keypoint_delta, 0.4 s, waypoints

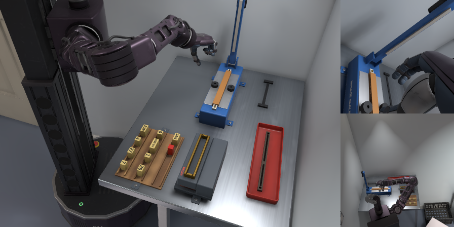R 115 591 900, 29 96 5, 75 -26 61, 45, tips 12 11 105, 20 68 105, 5 68 105, -8 34 55, -18 33 50. Base. Camera 778, 0 68 73, 100 0 0

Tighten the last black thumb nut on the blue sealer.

R490496501506501501515493501t500500500i500500500m500500500r500499499l500500500 B500500500
